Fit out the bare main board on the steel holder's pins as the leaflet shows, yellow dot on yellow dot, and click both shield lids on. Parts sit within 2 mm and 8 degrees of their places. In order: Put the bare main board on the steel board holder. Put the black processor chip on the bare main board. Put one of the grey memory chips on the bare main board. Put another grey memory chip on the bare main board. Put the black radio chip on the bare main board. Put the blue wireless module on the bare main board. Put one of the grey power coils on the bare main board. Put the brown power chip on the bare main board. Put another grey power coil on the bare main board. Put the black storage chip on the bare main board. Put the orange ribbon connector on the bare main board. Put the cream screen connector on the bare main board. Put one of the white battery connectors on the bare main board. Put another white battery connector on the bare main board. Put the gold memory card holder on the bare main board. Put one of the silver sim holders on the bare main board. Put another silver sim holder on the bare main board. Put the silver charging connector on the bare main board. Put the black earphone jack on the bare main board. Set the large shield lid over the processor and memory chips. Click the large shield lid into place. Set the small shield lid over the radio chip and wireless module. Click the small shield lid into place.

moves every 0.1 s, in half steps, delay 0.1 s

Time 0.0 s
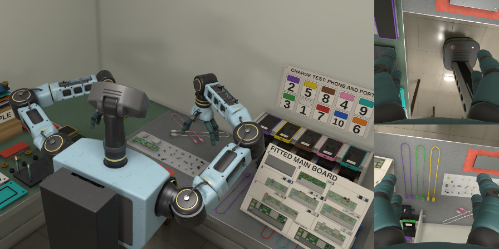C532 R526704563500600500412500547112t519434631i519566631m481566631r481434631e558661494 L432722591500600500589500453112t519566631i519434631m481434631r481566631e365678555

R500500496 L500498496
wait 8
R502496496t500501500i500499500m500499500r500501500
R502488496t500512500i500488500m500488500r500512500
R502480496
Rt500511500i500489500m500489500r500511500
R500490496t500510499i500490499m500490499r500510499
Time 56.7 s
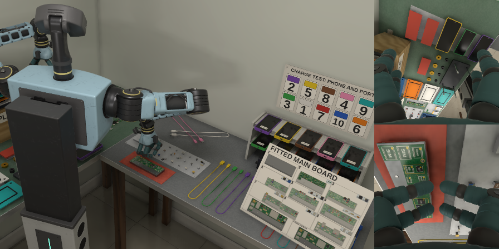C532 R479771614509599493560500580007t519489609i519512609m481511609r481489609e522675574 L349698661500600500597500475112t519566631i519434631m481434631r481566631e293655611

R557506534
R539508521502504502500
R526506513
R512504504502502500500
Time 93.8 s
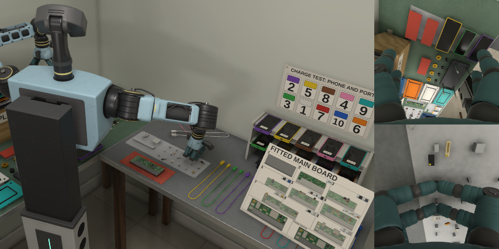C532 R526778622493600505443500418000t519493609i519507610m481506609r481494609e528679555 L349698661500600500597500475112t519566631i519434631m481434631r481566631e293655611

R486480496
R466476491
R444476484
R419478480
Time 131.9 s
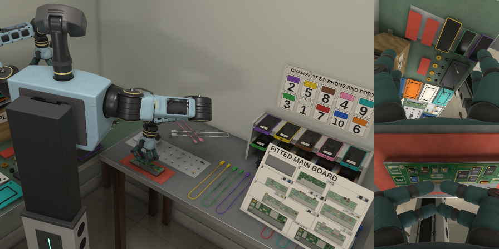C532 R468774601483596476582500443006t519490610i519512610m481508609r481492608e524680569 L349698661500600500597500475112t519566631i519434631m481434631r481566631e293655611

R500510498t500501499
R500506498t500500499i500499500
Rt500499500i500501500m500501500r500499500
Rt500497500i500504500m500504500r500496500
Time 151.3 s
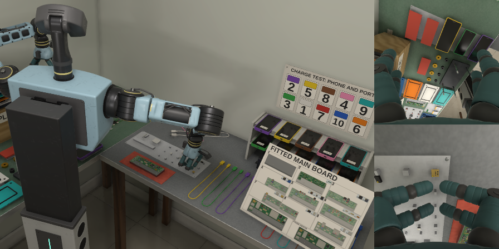C532 R522773598493600505442500419007t519488609i519511609m481512609r481488609e531671535 L350698661500600500597500475112t519566631i519434631m481434631r481566631e293655611

hold
R500500498500502500500
hold
hold
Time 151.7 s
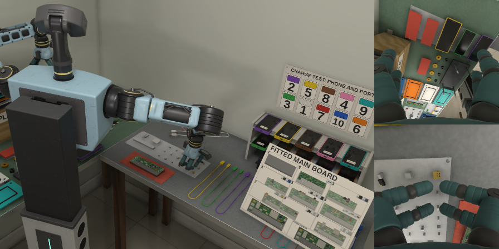C532 R523773598493600505440500420007t519488609i519511609m481512609r481488609e531671535 L349698661500600500597500475112t519566631i519434631m481434631r481566631e293655611

hold
R498498498
R498500498500498500500
R498510498500494500500
R498522496500492500500
R498526496
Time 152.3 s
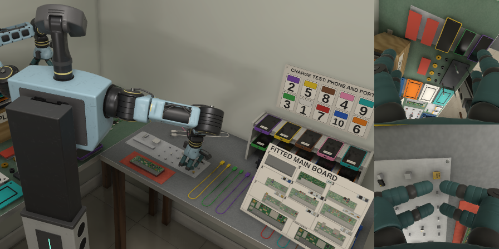C532 R522774598493600505441500419007t519488609i519511609m481512609r481488609e531671536 L349698661500600500597500475112t519566631i519434631m481434631r481566631e293655611

R500524496500496500500
R500516498
R500512498
hold
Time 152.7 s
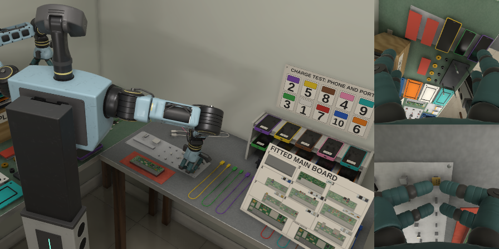C532 R522778598493600505443500418007t519488609i519511609m481512609r481488609e531673538 L350698661500600500597500475112t519566631i519434631m481434631r481566631e293655611

hold
hold
R498498500t500505500i500495500m500495500r500505500
hold
Rt500505500i500495500m500495500r500505500
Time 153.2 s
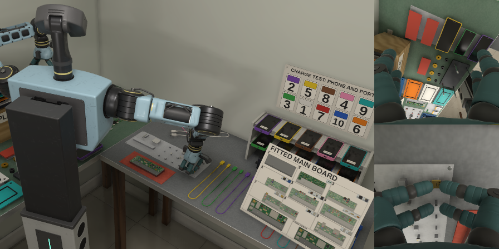C532 R522778598493600505443500418003t519490609i519510609m481510609r481490609e531673538 L349698661500600500597500475112t519566631i519434631m481434631r481566631e293655611

Rt500501500i500499500
Ri500499498m500500499r500500499
Rt500501498
hold
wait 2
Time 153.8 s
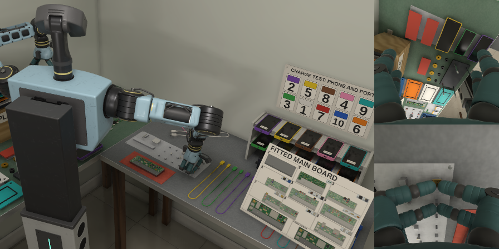C532 R522778598493600505443500418002t519492609i519509609m481508609r481492608e531673538 L350698661500600500597500475112t519566631i519434631m481434631r481566631e293655611

hold
hold
R500494498
R498488498
R490482502
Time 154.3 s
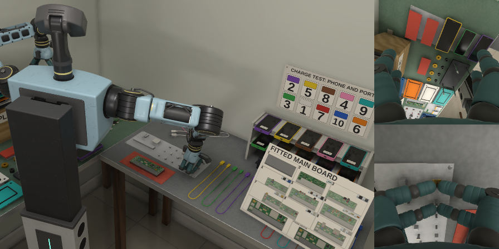C532 R522778598493600505443500418002t519492609i519509609m481508609r481492608e531672538 L349698661500600500597500475112t519566631i519434631m481434631r481566631e293655611

R478480505
R456478513
R431478518
R409480526
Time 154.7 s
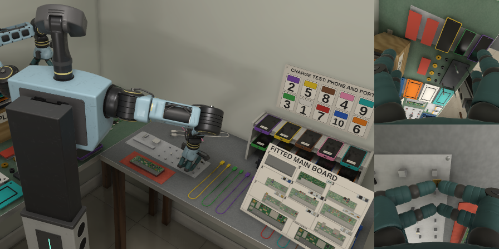C532 R518775599493600505443500418002t519492609i519509609m481508609r481492608e531672538 L350698661500600500597500475112t519566631i519434631m481434631r481566631e293655611

R393482531e501506546
R383486535e498510562
R379488535e496512570
R379490535e490520578
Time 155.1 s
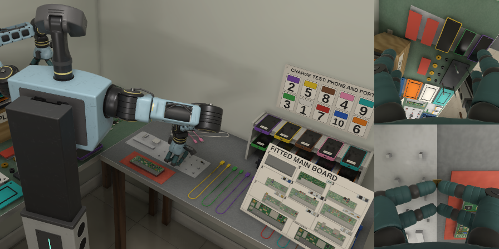C532 R501772605493600505443500418002t519492609i519509609m481508609r481492608e530674547 L349698661500600500597500475112t519566631i519434631m481434631r481566631e293655611

R379492535e486522582
R379494535e478526589
R379496533e469528593
R383498533e466526591
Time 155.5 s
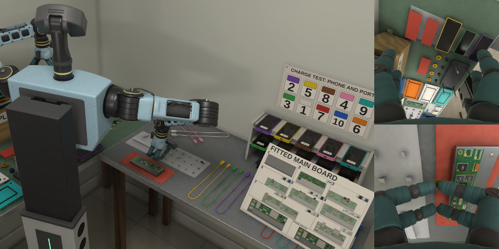C532 R480771611493600504443500418002t519492609i519509609m481508609r481492608e527678561 L349698661500600500597500475112t519566631i519434631m481434631r481566631e293655611

R391500531
R409502526
R427502520
R452502511
